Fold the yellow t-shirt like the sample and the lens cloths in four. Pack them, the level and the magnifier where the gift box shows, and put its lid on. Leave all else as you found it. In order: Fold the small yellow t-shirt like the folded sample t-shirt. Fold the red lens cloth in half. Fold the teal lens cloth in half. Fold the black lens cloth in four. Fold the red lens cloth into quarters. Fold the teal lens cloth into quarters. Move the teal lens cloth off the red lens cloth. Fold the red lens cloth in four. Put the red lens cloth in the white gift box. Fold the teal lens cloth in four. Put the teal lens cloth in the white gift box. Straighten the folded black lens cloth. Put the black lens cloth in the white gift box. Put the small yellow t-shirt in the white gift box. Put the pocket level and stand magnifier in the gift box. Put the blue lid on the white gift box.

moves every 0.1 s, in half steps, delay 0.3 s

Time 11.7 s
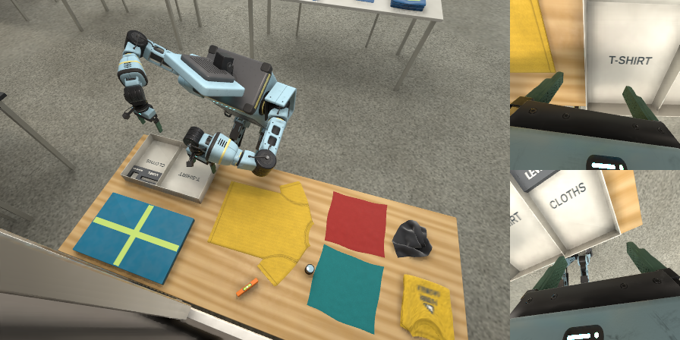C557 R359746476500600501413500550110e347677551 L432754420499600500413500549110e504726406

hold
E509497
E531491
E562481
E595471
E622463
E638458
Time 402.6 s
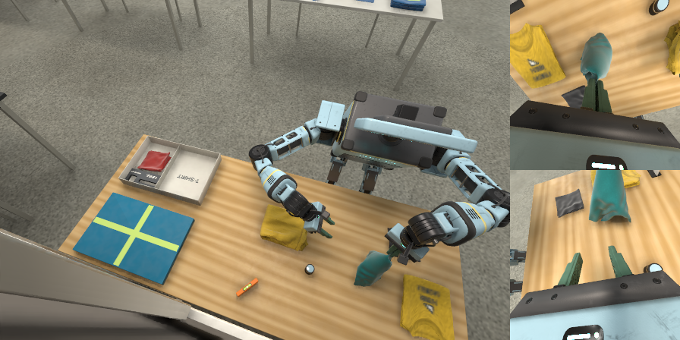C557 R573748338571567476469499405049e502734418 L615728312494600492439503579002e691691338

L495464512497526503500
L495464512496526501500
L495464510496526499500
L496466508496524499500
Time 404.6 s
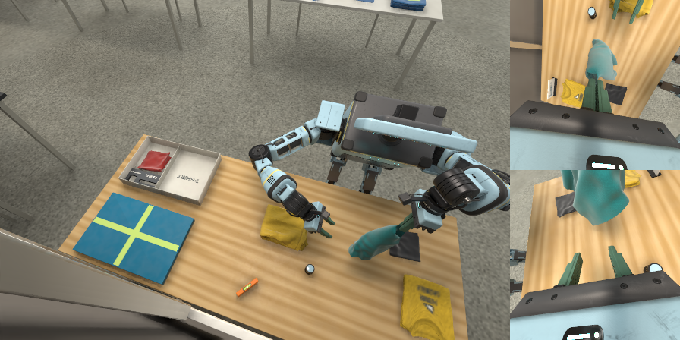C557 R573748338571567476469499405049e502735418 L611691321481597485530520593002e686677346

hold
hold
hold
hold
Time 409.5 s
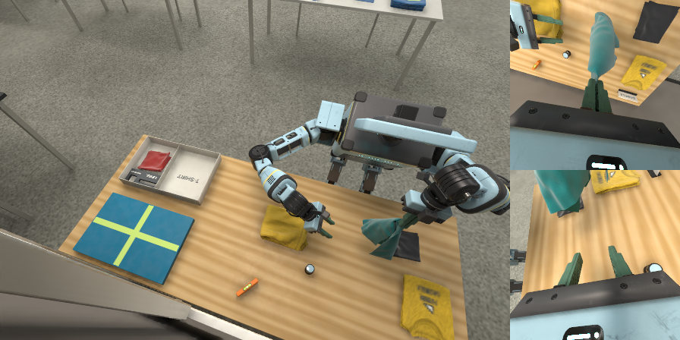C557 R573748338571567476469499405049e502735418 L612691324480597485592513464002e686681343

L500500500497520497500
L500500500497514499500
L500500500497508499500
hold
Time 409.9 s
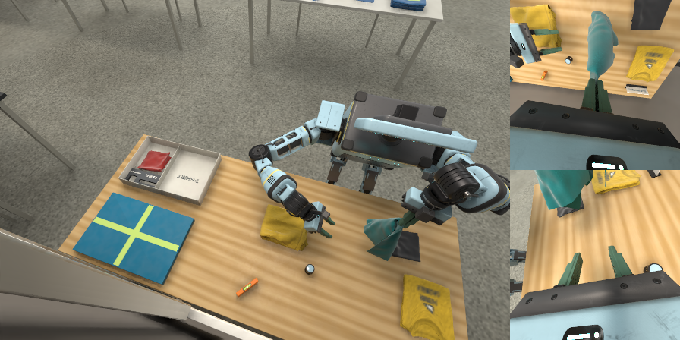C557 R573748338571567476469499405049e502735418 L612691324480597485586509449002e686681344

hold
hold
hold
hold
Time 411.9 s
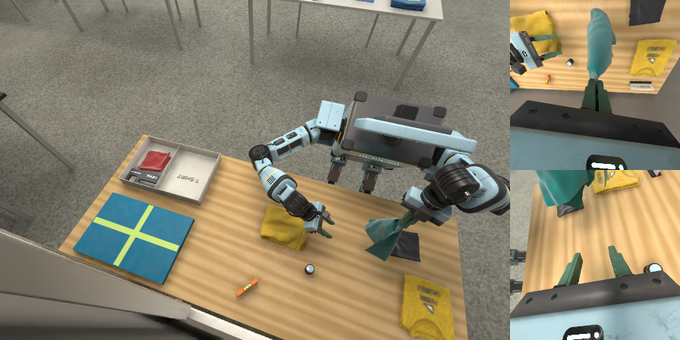C557 R573748338571567476469499405049e502735418 L612691324480597484582507443002e686681344

hold
hold
R507492489498500494500
R516482478496500489500
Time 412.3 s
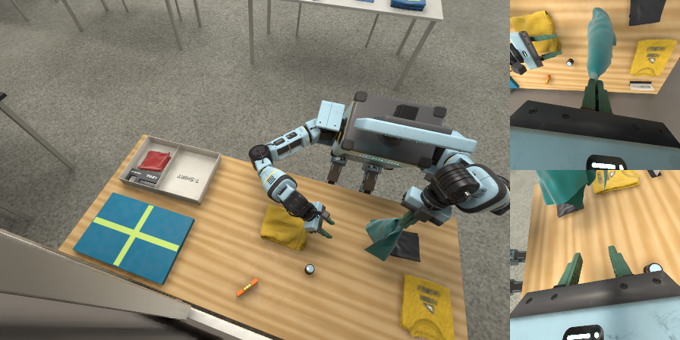C557 R573748338571567476469499405049e502735418 L612691324480597484582507443002e686681344

R528472468497500484500
R533464458493500479500
R536462455493500477500
R536464455493500477500e523508466
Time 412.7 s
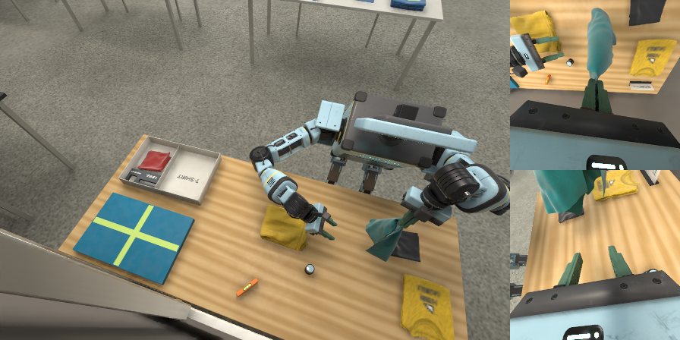C557 R575746335574562475469500405049e503735416 L612691324480597484582507443002e686681344

R539466456493500477500
R539472458493500479500
R547492469495500485500
R554512477497502490500
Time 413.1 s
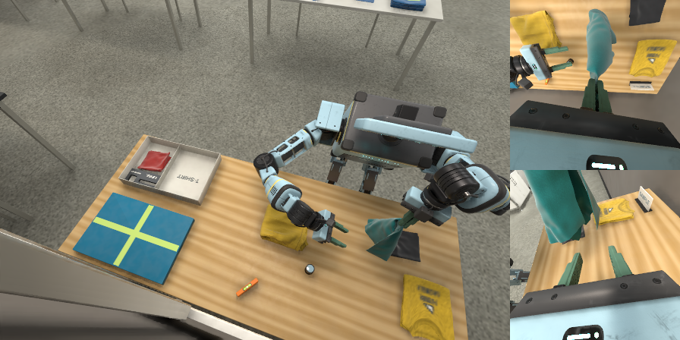C557 R584737324585546473469500405049e509738406 L612691324480597484582507443002e686681344

R557520480498502492500
R555520483498500492500e523516480
R543520484
R532514488499500496500
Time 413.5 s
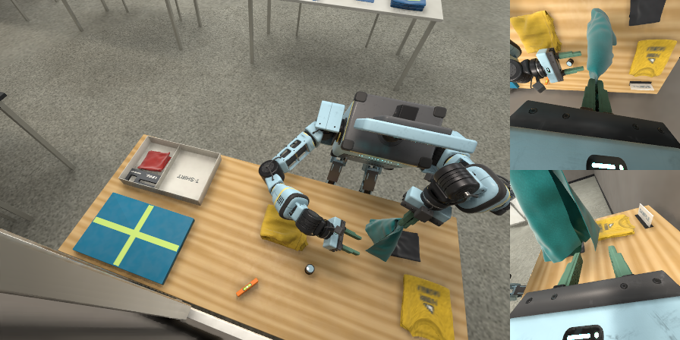C557 R594737319588538471469501405049e514741401 L612691324480597484582507443002e686681344

R517506495
hold
hold
hold
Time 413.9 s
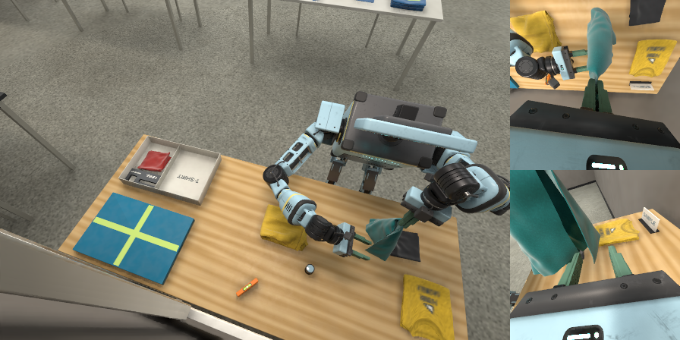C557 R603741316590534472469501405049e518744397 L612691324480597484582507443002e686681344

hold
hold
hold
hold
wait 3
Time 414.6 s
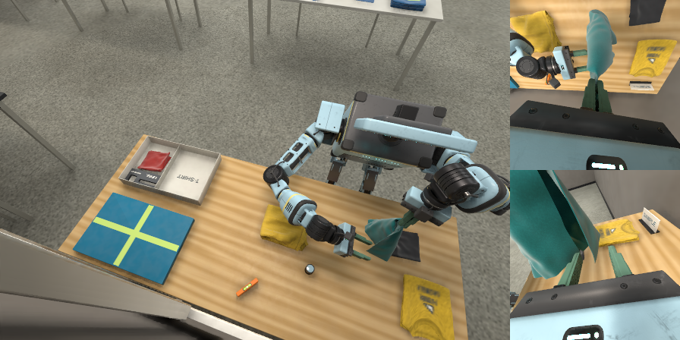C557 R603741316590534471469501405049e519745397 L612691324480597484582507443002e686681344

hold
hold
hold
hold
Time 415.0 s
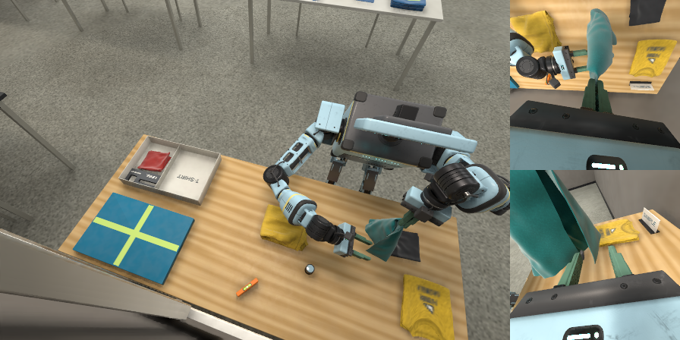C557 R603741316590534471469501405049e519745397 L612691324480597484582507443002e686681344

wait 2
R506502505500500500484
R509504508500500500460
R506504505500500500460
R503502501500502500471
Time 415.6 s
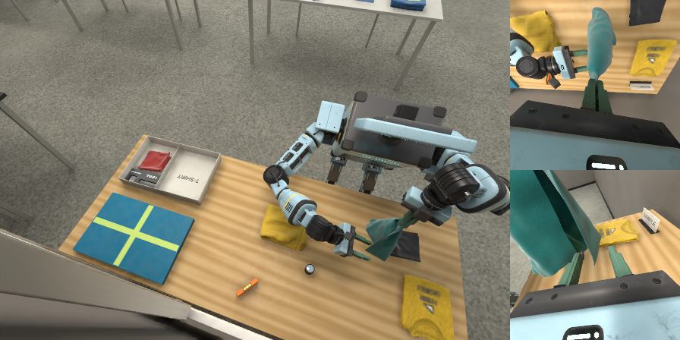C557 R603741316590534471469501405049e519745397 L612691324480597484582507443002e686681344

hold
hold
hold
hold
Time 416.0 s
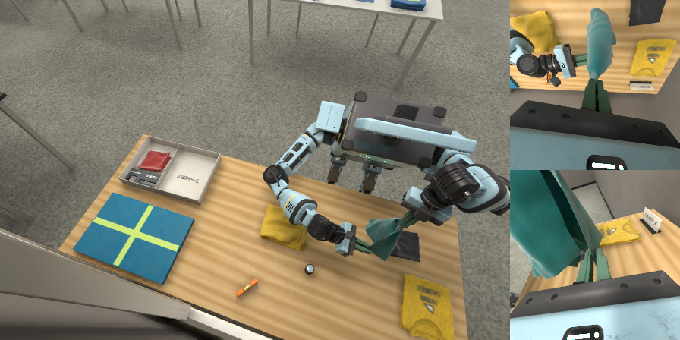C557 R604741317589534471469501405002e518745397 L612691324480597484582507443002e686681344

hold
hold
hold
hold
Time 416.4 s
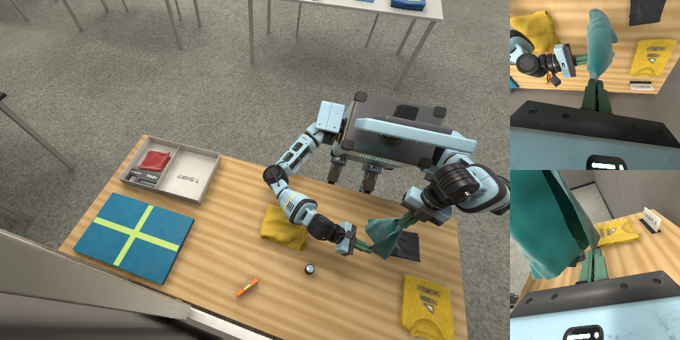C557 R604741317589534471468501405002e518745398 L612691324480597484582507443002e686681344

hold
hold
hold
hold
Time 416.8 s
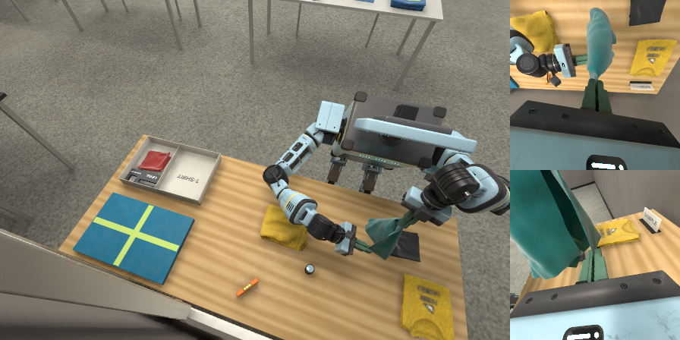C557 R604741317589534471468501405002e518745398 L612691324480597484582507443002e686681344

hold
hold
hold
R498500501501500502500 L501500502
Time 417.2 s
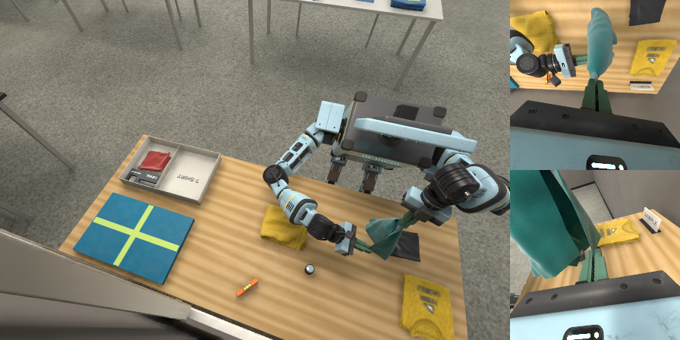C557 R605741317589534471468501405002e518745398 L612691324480597484582507443002e686681344

R495494506502500506500 L505502503
R489488512502500512500 L510504505502500499500
R483482520503500518500 L514508510504500499500
R479478526507500523500 L519510513503500497500
R475474529508500525500 L521510512503500497500
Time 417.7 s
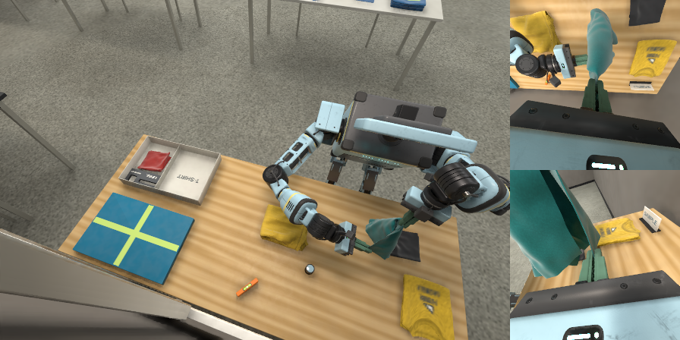C557 R604741317589536471468501405002e518744398 L612691324480597484582507443002e686681343

R476474531506500527500 L521510514503500497500
R474474531506500527500 L521510514503500497500e523498499
R475474529508498525500 L519510515503500497500e524492503
R475474529508498525500 L519508513503500497500e524494503
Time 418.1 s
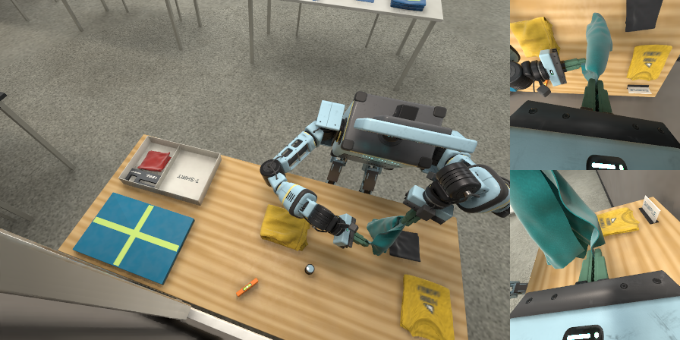C557 R599735323580553472468499405002e514732399 L616693327482598487582508444002e691683342

R473474529506500527500 L519510513503500497500e521496502
R473474529506500527500 L519510513503500497500e521500502
R476474531508500527500 L519510515503500497500
R485474534508500525500e503448503 L520514517503500497500
